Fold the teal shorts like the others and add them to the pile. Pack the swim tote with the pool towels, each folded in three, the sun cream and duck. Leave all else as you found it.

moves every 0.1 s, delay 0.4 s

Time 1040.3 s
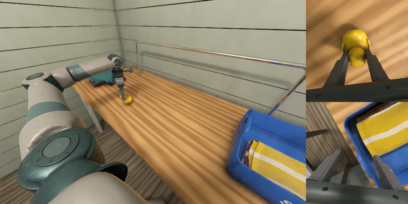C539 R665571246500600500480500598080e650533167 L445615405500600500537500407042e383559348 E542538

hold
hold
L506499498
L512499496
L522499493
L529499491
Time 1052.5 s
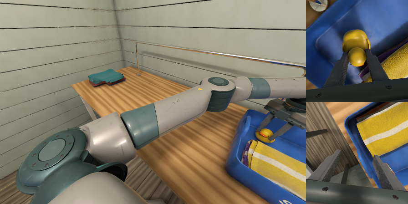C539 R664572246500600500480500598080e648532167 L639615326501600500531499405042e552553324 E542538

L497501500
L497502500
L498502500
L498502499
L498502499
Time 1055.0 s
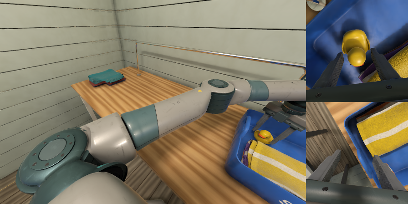C539 R664572246500600500480500598080e648532167 L639617326501600500531500405068e552555324 E542538

L498451499
L496445499
L493444498501501499500
L485445500501503498500
L477448500501504498503e480469522
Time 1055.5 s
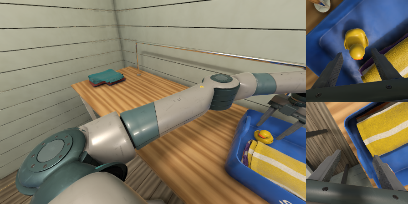C539 R664572246500600500480500598080e648532167 L639604326501600500531500405071e553547321 E542538

L466454501501506497500e470474540
L456461501501507497500
L446469500500508497500
L439475501500509497500e451492555
L434482500500509496500e445492554
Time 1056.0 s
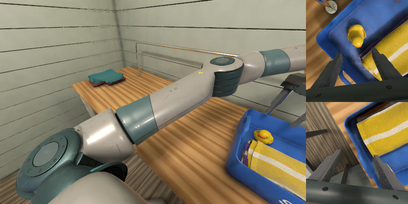C539 R664572246500600500480500598080e648532167 L633582326504600502527501404074e547534327 E542538

L432487500500510496500e443494550
L431491499500510496504e444499545
L432494500499510497500e447504539
L435497499499509497500e449507534
L441499499499509498500e453508529
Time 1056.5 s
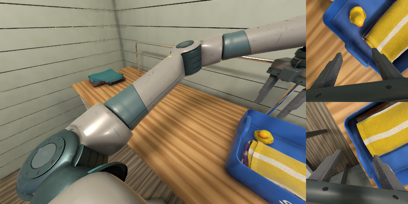C539 R664572246500600500480500598080e648532167 L609571326510599503515501401074e524529351 E542538

L450499499499508498500
L462499499499506498500
L475500499499504499503
hold
hold
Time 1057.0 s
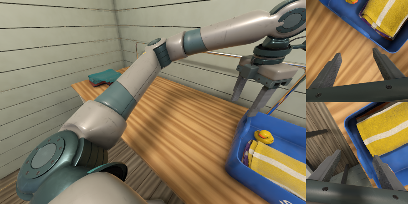C539 R665572246500600500480500598080e649532167 L583570326516599501501501400078e503531366 E542538

hold
hold
hold
L498499500
hold
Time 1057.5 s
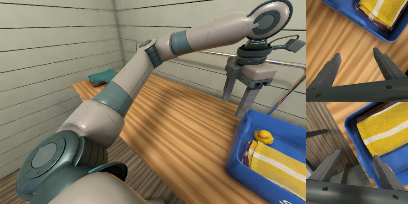C539 R665572245500600500480500598080e649533167 L577570326517599500498500400081e497532368 E542538

hold
E493500
E471500
E438500
E403500
E376500
E362500
E363500
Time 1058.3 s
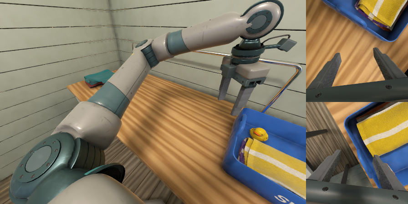C539 R662572260500600500471500596080e654533180 L568570332517599501507500400081e485532367 E537538

E380500
E410500
hold
hold
hold
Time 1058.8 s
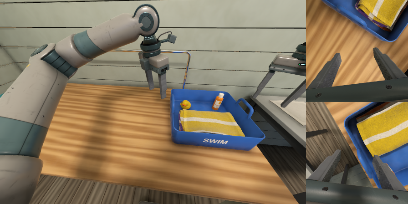C539 R609572353500600500418500557080e652532285 L490570351513599511567500426081e403532328 E499538

hold
hold
hold
hold
hold
